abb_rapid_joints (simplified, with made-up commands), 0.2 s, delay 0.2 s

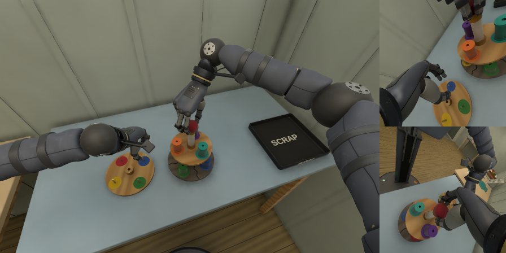R joints 86 17 -83 73 122 -90 -83, 496 -6 229, -1 0 -100, -75 66 1, 38, tips 14 21 124, 23 73 125, 6 73 125, -10 42 56, -22 42 51. L joints 63 56 -78 132 38 -76 67, 456 164 141, 0 0 -100, -98 17 0, 38, tips 15 -20 124, 24 -73 125, 6 -73 125, -10 -40 66, -22 -39 60. Torso joints 721. Base. Head 0 48. Camera 130 0 631, 67 0 -74, 0 -100 0
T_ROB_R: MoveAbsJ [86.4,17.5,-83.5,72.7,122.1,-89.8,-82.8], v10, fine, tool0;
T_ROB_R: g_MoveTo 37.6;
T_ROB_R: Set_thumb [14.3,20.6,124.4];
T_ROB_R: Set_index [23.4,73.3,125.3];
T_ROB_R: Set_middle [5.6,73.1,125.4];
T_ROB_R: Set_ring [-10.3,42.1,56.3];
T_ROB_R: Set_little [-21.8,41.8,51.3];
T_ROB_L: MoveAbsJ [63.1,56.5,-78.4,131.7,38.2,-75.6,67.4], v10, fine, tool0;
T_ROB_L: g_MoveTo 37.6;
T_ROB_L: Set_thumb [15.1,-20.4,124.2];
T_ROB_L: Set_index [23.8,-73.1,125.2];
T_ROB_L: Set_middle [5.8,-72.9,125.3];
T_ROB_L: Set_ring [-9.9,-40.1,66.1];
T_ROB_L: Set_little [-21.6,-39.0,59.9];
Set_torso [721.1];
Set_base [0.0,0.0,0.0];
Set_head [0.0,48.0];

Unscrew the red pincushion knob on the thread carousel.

T_ROB_R: MoveAbsJ [93.1,2.5,-95.2,57.2,123.8,-112.1,-128.2], v400, fine, tool0;
T_ROB_R: g_MoveTo 22.6;
T_ROB_R: Set_thumb [16.4,41.8,119.5];
T_ROB_R: Set_index [22.9,61.3,123.5];
T_ROB_R: Set_middle [5.5,62.2,122.3];
T_ROB_R: Set_ring [-10.5,42.3,56.0];
T_ROB_R: Set_little [-21.2,40.9,52.0];
T_ROB_L: MoveAbsJ [63.1,56.5,-78.3,131.8,38.2,-75.7,67.5], v10, fine, tool0;
T_ROB_L: g_MoveTo 37.4;
T_ROB_L: Set_thumb [15.2,-20.2,124.3];
T_ROB_L: Set_index [23.8,-72.9,125.3];
T_ROB_L: Set_middle [5.8,-73.1,125.3];
T_ROB_L: Set_ring [-10.0,-40.2,66.0];
T_ROB_L: Set_little [-20.6,-38.6,59.7];
